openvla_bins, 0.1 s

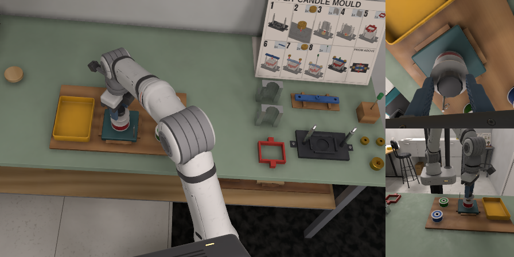R -221 -56 1380, -11 50 86, 49 -72 49, 43. Camera 2084, 11 -51 -85

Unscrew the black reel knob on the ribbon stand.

128 128 128 128 132 135 101
